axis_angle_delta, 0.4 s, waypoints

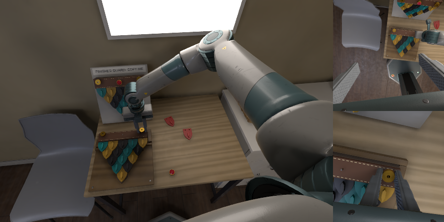R 593 -75 74, 0 -1 -100, -21 -98 1, 26. L 611 170 690, 0 0 -100, 0 -100 0, 128. Base. Head -21 50. Camera 128 -28 765, 59 -24 -77, -37 -93 0

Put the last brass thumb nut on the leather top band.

right position: 0.0 0.0 -0.1; rotation: 0.01 0.00 -1.00 59.1; gripper: 1.6
left position: 0.0 0.0 0.0; rotation: 0.28 -0.95 0.14 0.1
base: 0.0 0.0 0.0
